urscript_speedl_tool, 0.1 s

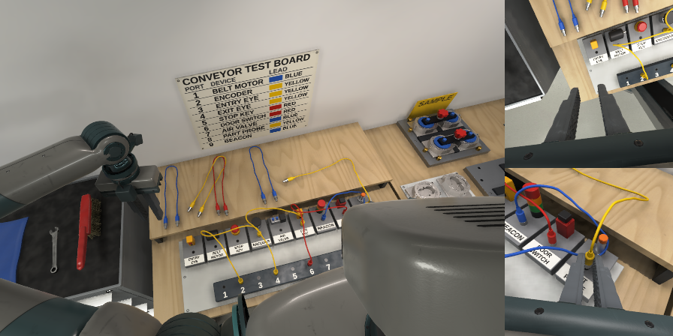R 370 929 418, -53 64 56, 73 0 69, 13. L -311 652 287, 1 99 -16, 100 0 6, 30. Base. Camera 1861, -5 84 54, 100 6 0

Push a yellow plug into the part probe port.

speedl(in_tool([-0.019, -0.002, 0.020, 0.00, 0.00, 0.00]), a=5) # right
rq_move(255) # right
speedl(in_tool([0.000, 0.000, 0.000, 0.00, 0.00, 0.00]), a=5) # left
rq_move(196) # left
set_base([0.000, 0.000, 0.00])
